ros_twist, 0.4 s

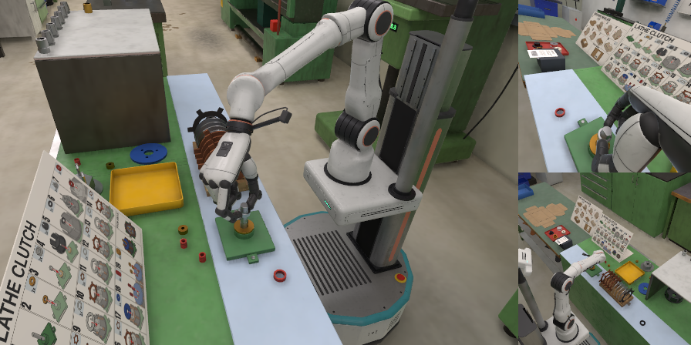R 534 291 910, -20 25 -95, 82 58 -2, 12, tips 24 42 155, 25 88 157, 9 63 93, -14 59 83, -31 58 75. Base. Camera 718 904 1498, -27 -76 -59, -95 31 4

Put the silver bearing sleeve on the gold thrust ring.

twist: {linear: {x: 0.000, y: 0.001, z: -0.086}, angular: {x: 0.01, y: -0.01, z: 0.00}}
gripper: {position: 0.000}
thumb: {thumb_x: 0.002, thumb_y: 0.005, thumb_z: -0.002}
index: {index_x: 0.000, index_y: 0.000, index_z: 0.000}
middle: {middle_x: 0.000, middle_y: 0.002, middle_z: -0.004}
ring: {ring_x: -0.002, ring_y: 0.002, ring_z: -0.003}
little: {little_x: 0.000, little_y: 0.000, little_z: 0.000}
cmd_vel: {linear: {x: 0.000, y: 0.000}, angular: {z: 0.000}}
